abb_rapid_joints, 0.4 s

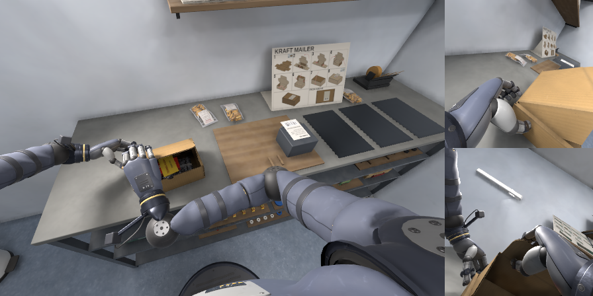R joints 47 4 -94 105 -56 -87 85, 479 141 1015, 89 20 -41, 39 9 91, 21, tips 15 29 124, 21 65 125, 4 65 125, -12 66 122, -27 69 109. L joints 82 40 -123 56 5 57 132, 586 193 895, -43 -70 -57, -85 53 0, 60, tips 15 -8 125, 22 -80 126, 4 -85 125, -12 -86 122, -28 -88 109. Torso joints 714. Base. Head -16 50. Camera 124 -20 1421, 62 -17 -77, -27 -96 0
T_ROB_R: MoveAbsJ [46.8,4.3,-93.9,105.3,-56.3,-86.9,85.4], vmax, fine, tool0;
T_ROB_R: g_MoveTo 20.7;
T_ROB_R: Set_thumb [14.8,29.1,124.4];
T_ROB_R: Set_index [20.6,64.7,125.5];
T_ROB_R: Set_middle [4.2,64.9,125.2];
T_ROB_R: Set_ring [-12.1,65.8,121.9];
T_ROB_R: Set_little [-26.8,68.6,109.4];
T_ROB_L: MoveAbsJ [81.7,40.0,-122.9,55.5,5.5,57.4,132.0], vmax, fine, tool0;
T_ROB_L: g_MoveTo 59.9;
T_ROB_L: Set_thumb [15.1,-7.7,124.5];
T_ROB_L: Set_index [22.4,-79.9,125.8];
T_ROB_L: Set_middle [4.1,-85.3,125.3];
T_ROB_L: Set_ring [-12.1,-85.6,121.8];
T_ROB_L: Set_little [-27.7,-88.2,108.9];
Set_torso [714.4];
Set_base [0.0,0.0,0.0];
Set_head [-15.6,50.1];

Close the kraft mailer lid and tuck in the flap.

T_ROB_R: MoveAbsJ [47.6,3.3,-91.4,111.6,-51.3,-89.9,78.3], vmax, fine, tool0;
T_ROB_R: g_MoveTo 20.5;
T_ROB_R: Set_thumb [14.8,29.7,124.7];
T_ROB_R: Set_index [20.6,65.1,125.5];
T_ROB_R: Set_middle [4.3,65.3,125.5];
T_ROB_R: Set_little [-27.3,67.5,109.4];
T_ROB_L: MoveAbsJ [81.6,39.9,-122.8,55.2,5.5,57.6,132.0], vmax, fine, tool0;
T_ROB_L: g_MoveTo 62.5;
T_ROB_L: Set_index [21.5,-85.1,125.5];
T_ROB_L: Set_middle [4.8,-84.8,125.3];
T_ROB_L: Set_ring [-12.1,-85.4,121.8];
T_ROB_L: Set_little [-27.8,-87.6,108.8];
Set_base [-0.1,0.0,0.0];
Set_head [-15.5,50.2];
